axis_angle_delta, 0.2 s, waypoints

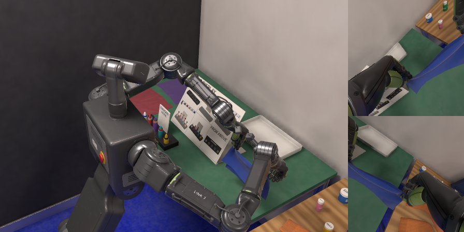R 508 -294 225, -11 13 -98, 99 8 -10, 0, tips 18 38 124, 21 54 125, 5 52 122, -13 55 122, -27 57 109. L 507 -90 225, -10 3 -99, -99 7 10, 0, tips 11 -43 124, 24 -46 124, 4 -55 127, -12 -47 121, -27 -49 109. Base. Camera -375 -1103 1347, 40 70 -59, 87 -49 1

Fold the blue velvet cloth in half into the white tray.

right position: 0.2 0.0 -0.1; rotation: -0.10 0.99 0.08 0.2; thumb: 0.0 0.6 -0.2; index: 0.0 -0.5 -0.2; middle: 0.0 -0.4 -0.2; ring: 0.0 0.0 0.0; little: 0.0 0.0 0.0
left position: 0.2 0.0 -0.1; rotation: -0.11 0.96 -0.26 0.2; thumb: 0.6 -2.4 -1.0; index: -0.4 0.9 -0.4; middle: 0.1 1.1 -0.5; ring: 0.0 0.0 0.0; little: 0.0 0.0 0.0
base: 3.1 0.6 0.4
